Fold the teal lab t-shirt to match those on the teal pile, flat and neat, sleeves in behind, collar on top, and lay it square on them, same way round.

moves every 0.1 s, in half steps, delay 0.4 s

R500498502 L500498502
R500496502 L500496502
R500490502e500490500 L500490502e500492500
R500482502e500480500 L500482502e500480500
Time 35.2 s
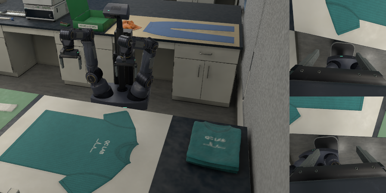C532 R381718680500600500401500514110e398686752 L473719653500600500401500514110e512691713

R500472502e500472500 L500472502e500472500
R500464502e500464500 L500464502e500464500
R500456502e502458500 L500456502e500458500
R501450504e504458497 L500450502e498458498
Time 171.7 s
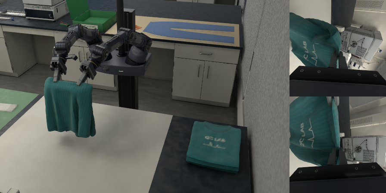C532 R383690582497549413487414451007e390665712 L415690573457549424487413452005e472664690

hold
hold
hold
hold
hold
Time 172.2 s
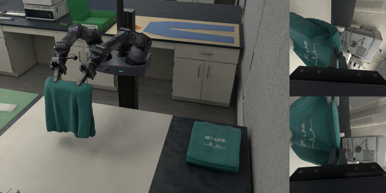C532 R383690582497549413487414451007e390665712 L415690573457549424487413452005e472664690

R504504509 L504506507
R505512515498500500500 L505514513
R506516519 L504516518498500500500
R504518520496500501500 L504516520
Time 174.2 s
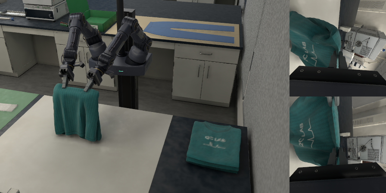C532 R388711600497548412487413453007e392648722 L420710591456548424487413453005e479649698

R512542549e513496503 L514542548
R512544551e509498502 L514544550
R512544551e512500500 L512544549
R515546552e516502497 L514546550
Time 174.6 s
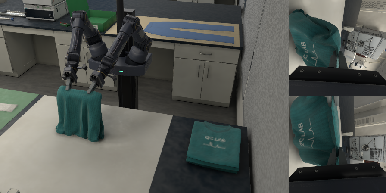C532 R391720609497548413486413452007e398645724 L422720600457549424486413452005e482646700

R515548552e517504494 L515546552e497504496
R512542549e515506495 L512542549
R508526531e509506496 L506526531
R502508512e504504497 L502508512
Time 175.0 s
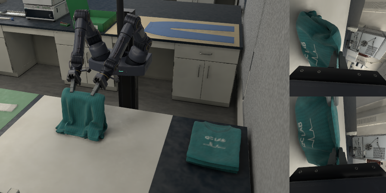C532 R394730620497548413486413452007e400644725 L425730611457549424486413452005e484646700

Re500502498
L500498502
hold
R502506510 L502506510
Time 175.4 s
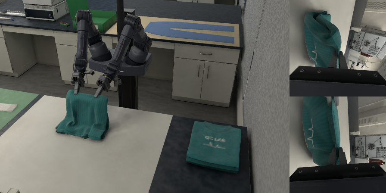C532 R396737627497548413486413452007e403645724 L427738618457549424486413452005e483646699

R508526529 L508524529
R514542546 L514542546
R515544552 L515546552
R513546552 L514546550
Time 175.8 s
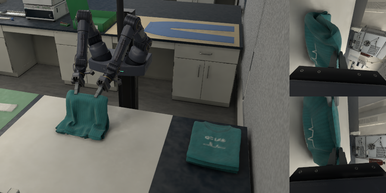C532 R396738627497549413486413452007e402645724 L427738618457549424486413452005e483646699

R512544549 L514544548
R512546549 L514546550
R512542549 L512542549
R512540547 L512540547e481524486
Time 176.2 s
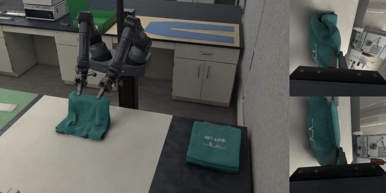C532 R399746637497549413486413452007e406648722 L430746628457549424486413452005e482649697

R511538545 L511538545
R511538545 L511538545
R511534543 L513536542
R513532542 L512532540
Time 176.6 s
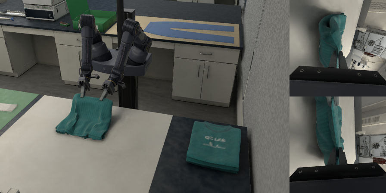C532 R402756647497548413486413452007e409653718 L433756638457549424486413452005e480654694

R510530541 L510530539
R510528537 L510528537
R509526535 L510526537
R509524533 L509524533
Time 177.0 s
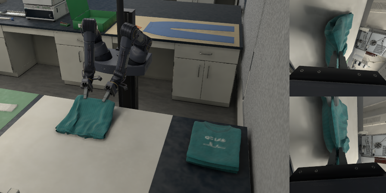C532 R404764656497549413486413452007e412659715 L435764647457549424486413452005e477660691

R507524533 L509522533e484526493
R506520531 L508520529e486524493
R506518529 L508518529e488524492
R508516527 L508516527e487524495
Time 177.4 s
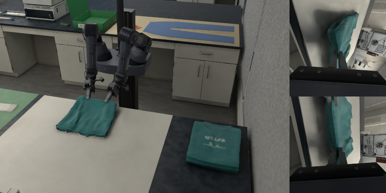C532 R406770663497549413486413452007e415665712 L437771654457549424486413452005e474666688

R507514525 L507514525
R507512525 L507512525
R505510525 L507510525
R505510525 L507510525
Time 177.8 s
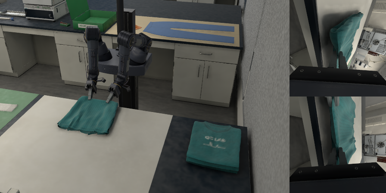C532 R408775669497549413486413452007e417670710 L439775660457549424486413452005e471671687

R506508521 L507508523
R506508519 L504508520
L502504512
hold
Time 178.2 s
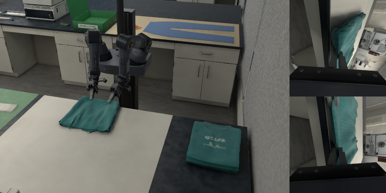C532 R409778674497549413486413452007e419674708 L441778665457549424486413452005e470675686

R498498502
hold
hold
hold
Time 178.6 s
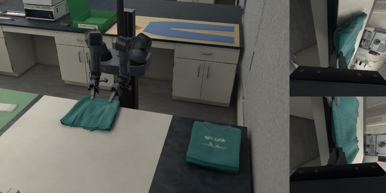C532 R410779677497548413486413452007e420676708 L441779668457549424486413452005e469678686

R500490498502500500500 L500490498
R499480496 L499480494502500500500
R499474494 L498474492
R498474492 L498474492
R496474491502500500500 L496472491500500500500
R496472489 L496472489502498500500
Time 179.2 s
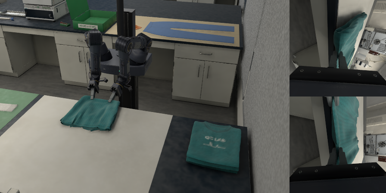C532 R410778677497549413486414452007e419673709 L441778668457549424486413452005e470675686

R495470487502500500500 L496470489
R495470485502500500500 L497470486502500500500e511458516
R494468483504500499500 L496468482502500500500
R494466481 L494466479504500499500
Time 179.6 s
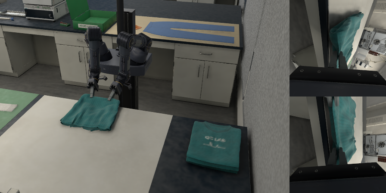C532 R409773675497550414486414451007e418666712 L441773666457550425486414451005e473668688

R493464477504500499500 L493464475504500499500
R492462473504500499500 L492462473504500499500
R492460469506500499500 L492460471504500499500
R489458467506500499500 L491458467506500499500
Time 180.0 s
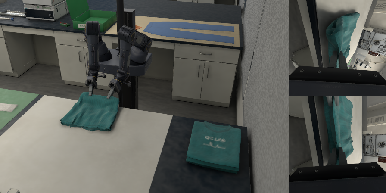C532 R408766671498552415486415449007e415657716 L440766662458552426486415449005e476659692

R489456466505500497500 L491456465505500497500
R488454464505500497500 L490454463507500496500
R488452462508500498500 L488452462508500498500
R490450461508500498500 L490450459508500498500
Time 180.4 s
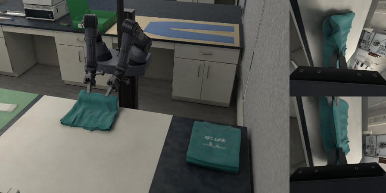C532 R407760665498555416485417446007e412649721 L438759657458554427485417446005e480651696

R490446461508500498500 L490446459508500498500
R488444462510500498500 L490444461508500498500
R488444464510500498500 L488444464509500496500
R488440462509500496500 L488442462511500496500
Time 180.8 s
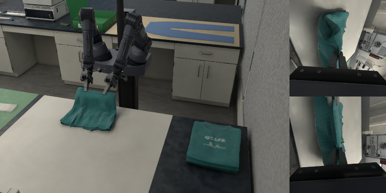C532 R404749656499560420484421441007e406639731 L435749647459560431484421441005e486641704

R486442462511500496500 L488442462511500496500
R486440462512500498500 L488440462512500498500
R486440464512500498500 L486440464512500498500
R485442466512502498500 L487440466511498496500
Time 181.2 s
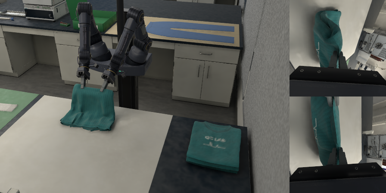C532 R402737647500565424482425436007e401634737 L433737638460565436482425436005e487635711

R485440468513500495500 L485440468513500495500e467498517
R487442474513500495500 L487442474513500495500e479502506
R488444480512500498500 L490444480511500496500e484504503
R491444486512500498500e499502496 L491446486512500498500e484504501
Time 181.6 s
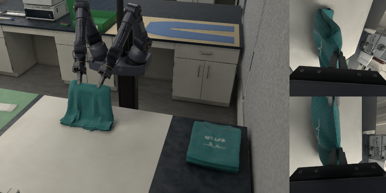C532 R399727640502571429481431430007e397632740 L430726631461571441480431430005e483632716

R492446489511500496500 L492448491512500498500e485506499
R493450493511500496500 L491450494511500496500e487506497
R489454496512500498500 L491452496511500496500e486508493
R489454498512500498500 L489454496512500498500
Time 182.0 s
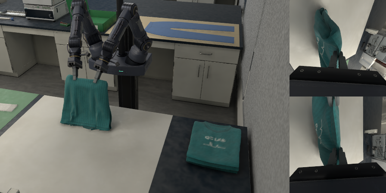C532 R396714634504577436479438424007e393632741 L427714625464577448478438424005e478632719

R488456500512500498500 L487458498512500498500
R488458500510500498500 L488460500510500498500
R488462500510500498500 L490462502510500498500
R490466502510500498500 L490466502509500496500
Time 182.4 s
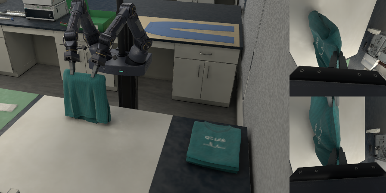C532 R393703632506583444477447418007e392633740 L425702623466583456477447419005e475633718

R490468502508500498500 L488468502507500496500
R488470502507500496500 L489470504508500498500
R489472504507500496500 L491472504508500498500
R491474504508500498500 L492472502508500498500
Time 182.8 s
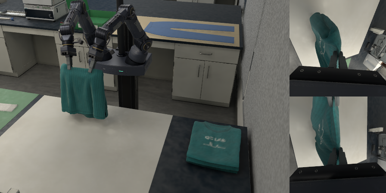C532 R391694631508587451476454415007e391634738 L422694622467587462476454415005e472636716

R493474504508500498500 L493474504508500498500
R493476504506500499500 L493476506506500499500
R495484505 L497486505
L501494504502500500500
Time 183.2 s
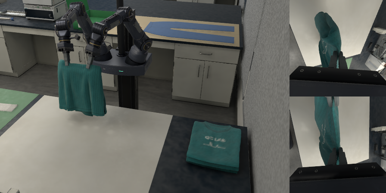C532 R388688632510589456475459412007e390636736 L419688622469589467475459412005e470639713

hold
hold
hold
hold
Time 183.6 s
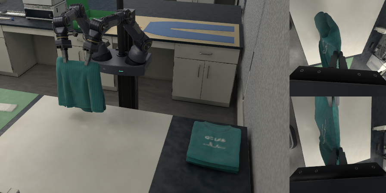C532 R387685632510591459475462411007e390637734 L418685623470590470475462411005e469641711

hold
hold
R503498505 L503498505 B501499500
R506498507 L506498507 B502499500
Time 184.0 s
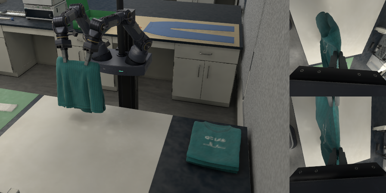C532 R387685632510591459475462411007e390637734 L418685623470591471475463411005e469641711

R506498507 L506498507 B503498500
R506498509 L508500509 B504498500
R508498511 L510500510 B504497500
R511498512 L511498512 B505497500
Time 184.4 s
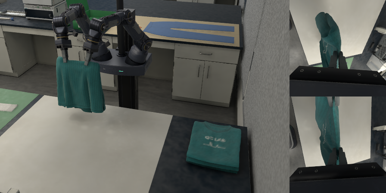C532 R387685632510590459475462411007e390637734 L418684623470591471475463411005e469640711

R511498514 L513496514 B506496500
R511498514 L513498514 B507496500
R513498516 L513498516 B508496500
R516498517 L516498517 B508495499
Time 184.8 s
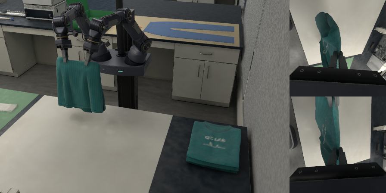C532 R387685632510590459475462411007e388635735 L418685623470591470475463411005e469638712

R518498519 L518498519 B509494499
R516498519 L518498519 B510494500
R518496519 L519498521 B511494500
R520500520 L520500520 B511494500
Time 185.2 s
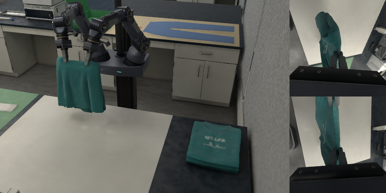C532 R387685632510590459475462411007e386633735 L418684623470591470475462411005e469635712

R521498524 L523498522 B511493500
R521498524 L523498524 B512492500
R521498524 L523498524 B513492499
R523498524 L523498524 B513492499
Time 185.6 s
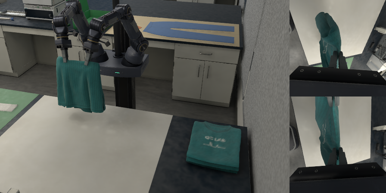C532 R387685632510590459475462411007e384631735 L418685623470591471475463411005e468631713

R523498524 L523498524 B513492500
R526496527 L526496527 B514492500
R524498526 L524498528 B514492500
R526500525 L526500525 B514491500
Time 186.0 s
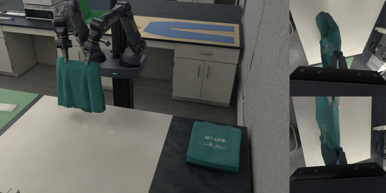C532 R387685633510590459475462411007e380628736 L418685623469590470475462411005e468628713

R526498527 L528498527 B515491500
R524498528 L524498528 B515491499
R526498527 L526498527 B515491499
R526496529 L528498529 B515491500
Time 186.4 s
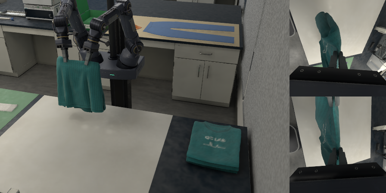C532 R387685633510590459475462411007e376626735 L418685624469591471475462411005e468625713

R524498528e512494518 L526498527 B515491500
R526498527 L528498527 B515491499
R526498527 L526498527 B515491499
R524500528 L526498527 B515491500
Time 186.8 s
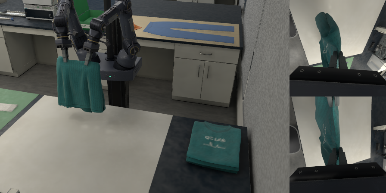C532 R387685633510590459475462411007e371624735 L418685624469591471475462411005e469622712

R526498527 L526498527 B515491500
R526498525 L526498527 B514491500
R524498526 L524498526 B514492500
R524498528 L524498528 B514492500
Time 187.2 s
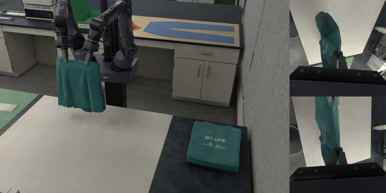C532 R387685633510590459475462411007e367622734 L418685624469590471474462411005e470621712

R524498526 L523498524 B514492499
R521500524 L523498522 B513492499
R521498524 L523498524 B513492500
R521498522 L521498524 B512493500
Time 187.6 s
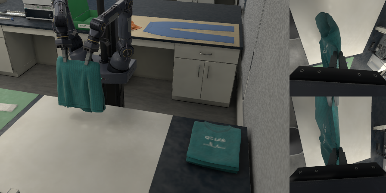C532 R387684633510590458475462411007e362621733 L418684624469590470474462411005e471620711

R521498522 L521498522 B511493500
R519498521 L520500520 B511493500
R519498521 L519498521 B511493500
R514500518 L514498520 B510494499
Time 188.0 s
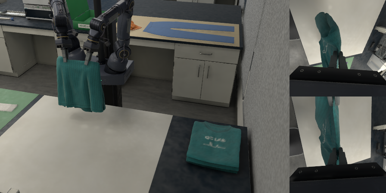C532 R387685633510590459475462411007e357620732 L418685624469591471474462411005e474620710

R516498517 L516498517 B509495499
R516496517 L516498517 B508495500
R513498516 L513498516 B508495500
R509500514 L511498514 B507496500
